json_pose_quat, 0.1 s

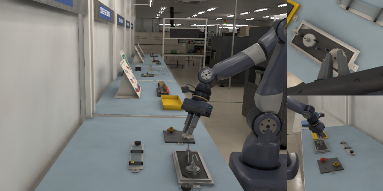R 365 82 119, 33 38 -86, 76 -65 0, 13. Camera 454 1160 481, 8 -97 -21, -100 -8 2
{"arm": {"position": [0.365, 0.082, 0.119], "rotation": [0.109, -0.876, -0.406, -0.239], "gripper": 0.013}}

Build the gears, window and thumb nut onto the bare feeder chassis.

{"arm": {"position": [0.366, 0.138, 0.117], "rotation": [0.129, -0.843, -0.469, -0.230], "gripper": 0.000}}
